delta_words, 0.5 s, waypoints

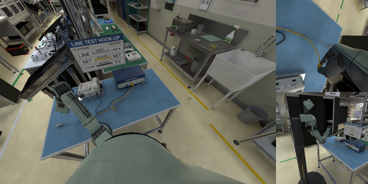R -515 603 381, -35 67 65, -32 57 -76, 0, tips 19 44 148, 21 71 150, 8 54 76, -13 51 68. Base. Head -12 50. Camera 716, 0 77 64, 100 0 0

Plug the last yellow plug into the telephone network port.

R right 50 away 30 tipaway 22 cw 15 tipright 16t501514495i502487495m500500500r500499501 B500500500
